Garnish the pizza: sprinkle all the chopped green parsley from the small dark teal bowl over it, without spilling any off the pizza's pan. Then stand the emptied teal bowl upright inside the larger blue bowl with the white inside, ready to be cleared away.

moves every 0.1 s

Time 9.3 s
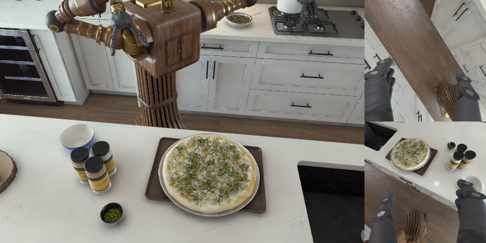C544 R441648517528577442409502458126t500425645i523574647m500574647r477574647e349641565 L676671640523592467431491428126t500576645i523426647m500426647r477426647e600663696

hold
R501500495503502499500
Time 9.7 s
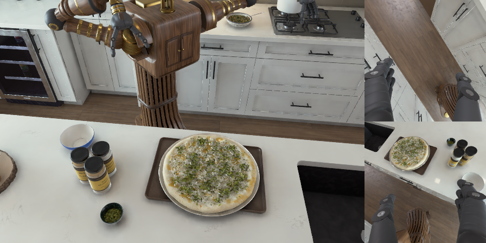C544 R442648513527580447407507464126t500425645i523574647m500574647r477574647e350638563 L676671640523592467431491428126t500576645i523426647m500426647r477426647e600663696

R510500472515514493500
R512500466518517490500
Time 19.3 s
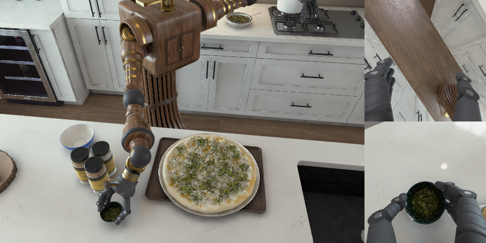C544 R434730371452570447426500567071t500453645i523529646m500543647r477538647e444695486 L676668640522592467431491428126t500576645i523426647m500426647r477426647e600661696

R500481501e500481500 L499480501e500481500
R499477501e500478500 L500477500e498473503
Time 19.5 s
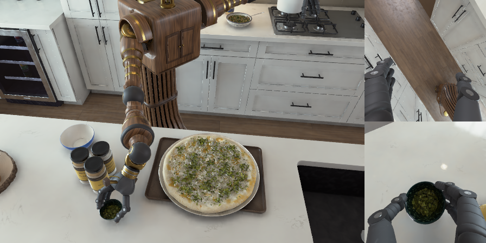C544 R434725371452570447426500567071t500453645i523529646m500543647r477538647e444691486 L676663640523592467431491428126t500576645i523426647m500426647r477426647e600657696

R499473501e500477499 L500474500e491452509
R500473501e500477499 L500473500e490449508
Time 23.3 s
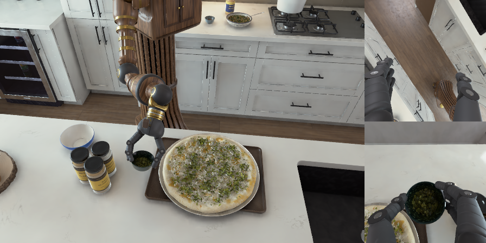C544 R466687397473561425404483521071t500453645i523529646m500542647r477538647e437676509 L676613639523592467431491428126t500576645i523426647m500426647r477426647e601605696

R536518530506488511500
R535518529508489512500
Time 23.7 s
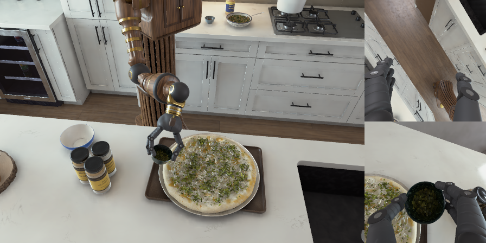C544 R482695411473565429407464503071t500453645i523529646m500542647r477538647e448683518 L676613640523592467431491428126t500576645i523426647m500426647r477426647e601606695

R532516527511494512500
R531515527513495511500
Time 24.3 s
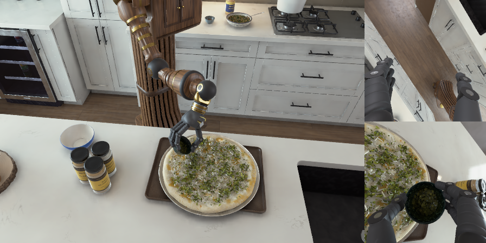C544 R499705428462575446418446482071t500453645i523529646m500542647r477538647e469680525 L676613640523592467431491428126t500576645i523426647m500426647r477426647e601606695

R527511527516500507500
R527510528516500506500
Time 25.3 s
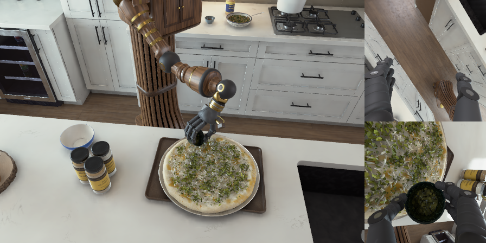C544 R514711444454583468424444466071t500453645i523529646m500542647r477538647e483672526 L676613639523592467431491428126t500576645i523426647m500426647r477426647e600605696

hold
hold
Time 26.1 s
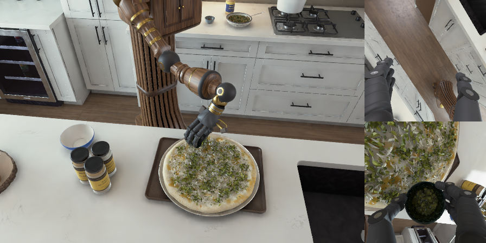C544 R513712442454585476440450437071t500453645i523529646m500542647r477538647e483668521 L676613640523592467431491428126t500576645i523426647m500426647r477426647e600605696

R497501495511487505500
R497500495511486505500
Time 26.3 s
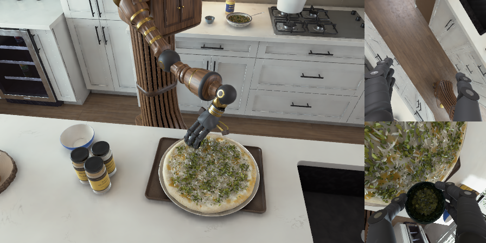C544 R512712441453585478447453430071t500453645i523529646m500542647r477538647e483666519 L676613640523592467431491428126t500576645i523426647m500426647r477426647e600605696

R497501495510486506500
R497501495508486507500
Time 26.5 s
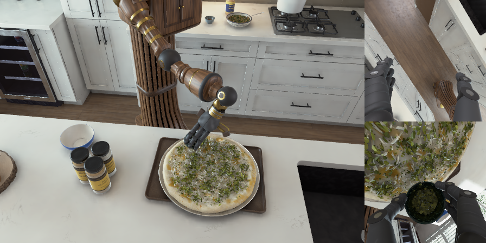C544 R511712440450584479460457419071t500453645i523529646m500542647r477538647e484664517 L676613640523592467431491428126t500576645i523426647m500426647r477426647e600605696

R497501495507485507500
R497500495506485507500
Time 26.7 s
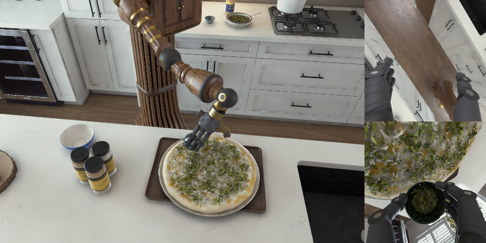C544 R511713439448583478473459413071t500453645i523529646m500542647r477538647e484662516 L676613640523592467431491428126t500576645i523426647m500426647r477426647e600605696

R497500494504484508500
R497500494502484507500
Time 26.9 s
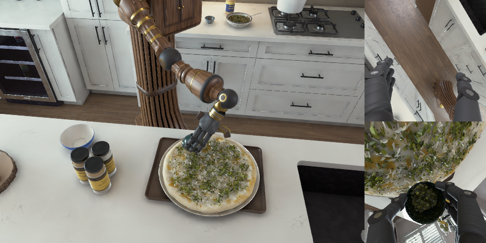C544 R510713437446580473486460409071t500453645i523529646m500542647r477538647e485662516 L676613640523592467431491428126t500576645i523426647m500426647r477426647e600605696

R496501495501484507500
R496500494499483507500
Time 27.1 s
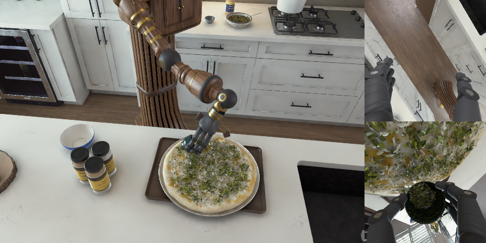C544 R509713436446577467500460408071t500453645i523529646m500542647r477538647e484665518 L676613640523592467431491428126t500576645i523426647m500426647r477426647e600605696

R496501494499483507500
R496501494499483506500
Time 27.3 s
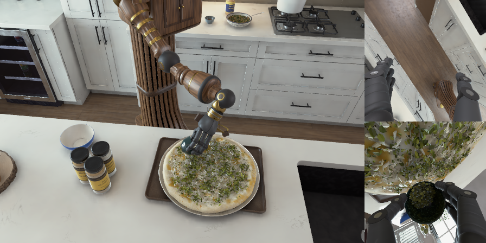C544 R509713434447575461511460409071t500453645i523529646m500542647r477538647e483668521 L676613640523592467431491428126t500576645i523426647m500426647r477426647e600605696

R496500493498483506500
R496500492497483506500
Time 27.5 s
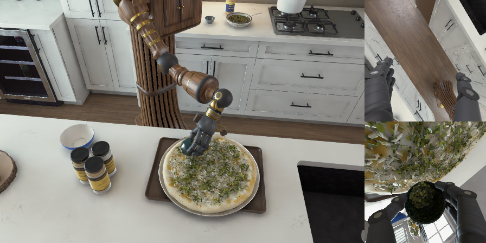C544 R508713432450571451528460413071t500453645i523529646m500542647r477538647e481672524 L676613640522592467431491428126t500576645i523426647m500426647r477426647e600605696

R495501491497483505500
R495501489497483505500
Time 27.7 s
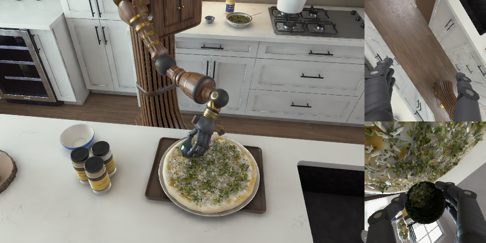C544 R507714430454568443540459418071t500453645i523529646m500542647r477538647e478676527 L676613640522592467431491428126t500576645i523426647m500426647r477426647e600605696

R496501487497483505500
R497500486497483504500
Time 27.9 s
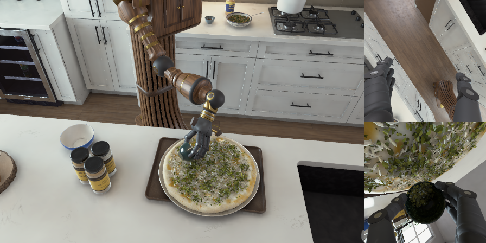C544 R506714426460566436552459425071t500453645i523529646m500542647r477538647e475679529 L676613640522592467431491428126t500576645i523426647m500426647r477426647e600605696

R498501485497482503500
R499501483497482503500
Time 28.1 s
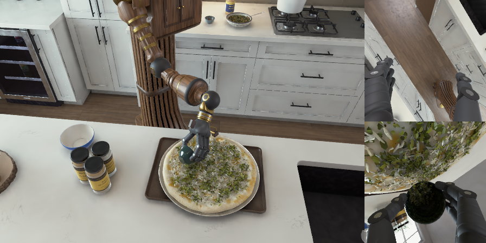C544 R506714423468563430563459434071t500453645i523529646m500542647r477538647e472682530 L676613640522592467431491428126t500576645i523426647m500426647r477426647e600605696

R501500481497483503500
R505500479497482502500
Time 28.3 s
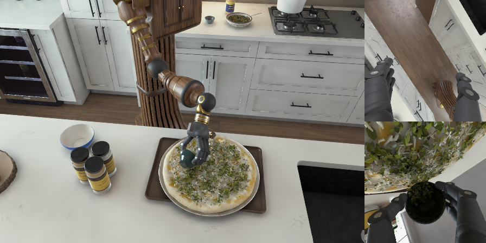C544 R507714418476561425572459444071t500453645i523529646m500542647r477538647e469683529 L676613640523592467431491428126t500576645i523426647m500426647r477426647e600605696

R509500478497482502500
R513500479497482502500
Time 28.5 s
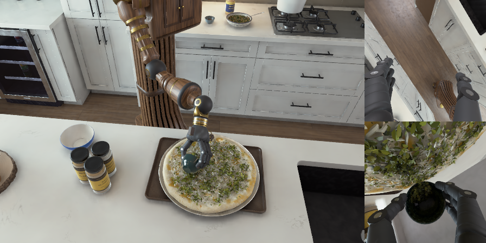C544 R509714414483560421578459453071t500453645i523529646m500542647r477538647e466683528 L676613640523592467431491428126t500576645i523426647m500426647r477426647e600605696

R517500480497482501500
R522500483497483501500
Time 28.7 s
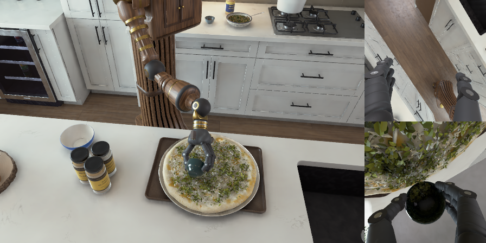C544 R515714409496557418586460468071t500453645i523529646m500542647r477538647e465682525 L676613640523592467431491428126t500576645i523426647m500426647r477426647e600605696

R527500487497483501500
R530500491497484501500
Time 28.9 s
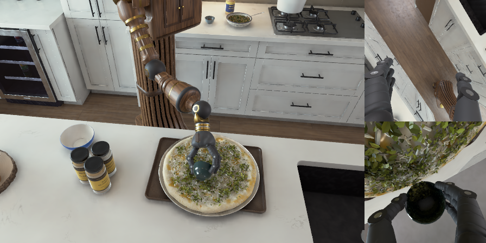C544 R521715406506555417589460480071t500453645i523529646m500542647r477538647e466681524 L676613640523592467431491428126t500576645i523426647m500426647r477426647e600605696

R531500498497485500500
R532500505497485500500
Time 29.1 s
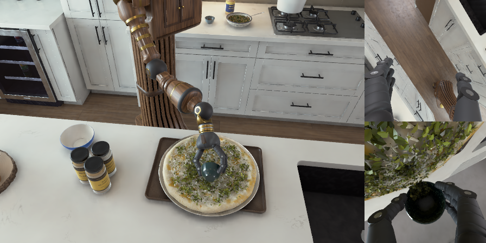C544 R528715406515553417591460491071t500453645i523529646m500542647r477538647e467680523 L676613639523592467431491428126t500576645i523426647m500426647r477426647e600605696

R531499511497486500500
R529499516497487500500
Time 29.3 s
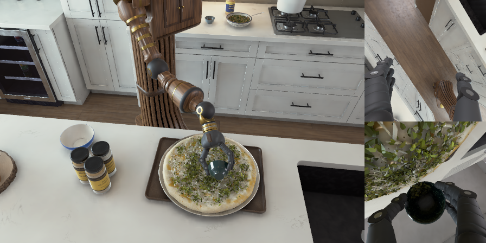C544 R536715409524551418592460501071t500453645i523529646m500542647r477538647e469680524 L676613639523592467431491428126t500576645i523426647m500426647r477426647e600605696

R525500523498488500500
R520500527498489500500
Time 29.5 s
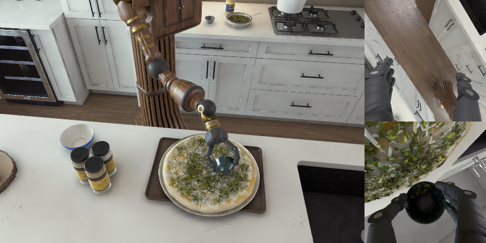C544 R540715413529551419591460508071t500453645i523529646m500542647r477538647e469682527 L676613640523592467431491428126t500576645i523426647m500426647r477426647e600605696

R515500530497489499500
R509500532497490499500
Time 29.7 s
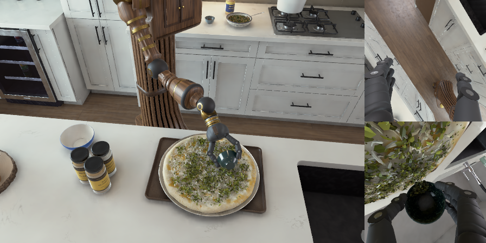C544 R544715421538548421590460518071t500453645i523529646m500542647r477538647e468685532 L676613640522592467431491428126t500576645i523426647m500426647r477426647e600605696

R502499533498491499500
R496499533498492499500
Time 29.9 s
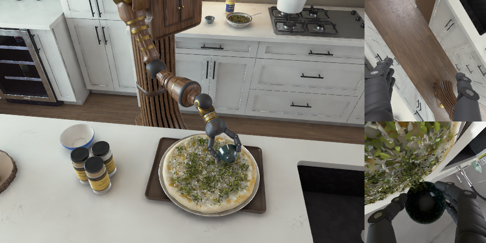C544 R544714429543547423588460525071t500453645i523529646m500542647r477538647e465689538 L676613640522592467431491428126t500576645i523426647m500426647r477426647e600605696

R490500531497493500500
R486499528497494500500
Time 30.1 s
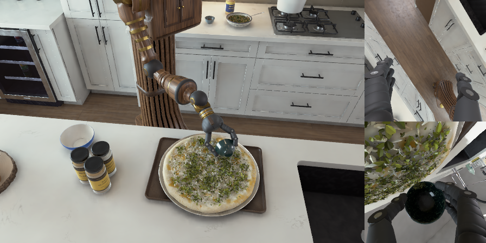C544 R541715436547545424587461530071t500453645i523529646m500542647r477538647e461693545 L676613640522592467431491428126t500576645i523426647m500426647r477426647e600605696

R482499524497495499500
R479499520497496499500
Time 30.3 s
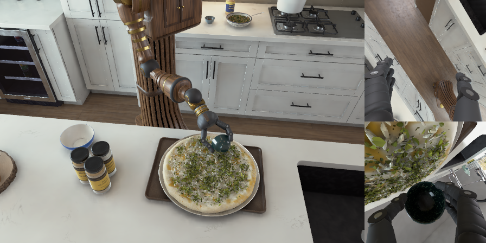C544 R537714441550543425585461534071t500453645i523529646m500542647r477538647e456696550 L676613640522592467431491428126t500576645i523426647m500426647r477426647e600605696

R477498516497496499500
R476498512496497499500
